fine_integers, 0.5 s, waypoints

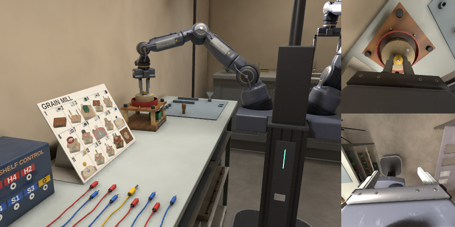R 402 -189 400, 0 0 -100, 0 -100 0, 110. L -104 722 189, 0 -1 -100, 70 -71 0, 25. Base. Camera -1453 73 474, 90 33 -27, 35 -94 0
40214,-18860,39963,31411,-19,-20,11000,-10372,72188,18859,29048,11844,-60,2526,0,0,0

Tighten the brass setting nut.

40239,-18865,39954,31411,-19,-29,11000,-10332,72196,18867,29914,9570,-5,1545,-12,-1,-1
